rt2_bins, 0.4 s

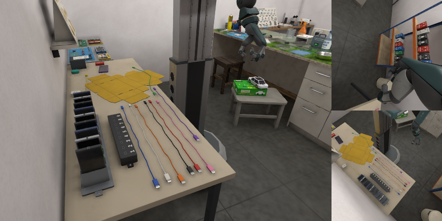R 424 -14 291, 11 -49 -87, 70 66 -28, 11, tips 17 28 107, 18 65 108, 6 43 74. Base. Camera 1097 -653 556, -80 31 -51, 37 93 0

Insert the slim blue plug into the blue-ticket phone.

0 136 47 136 107 175 144 239 128 127 128 128 127 128 128 128 129 128 128 128
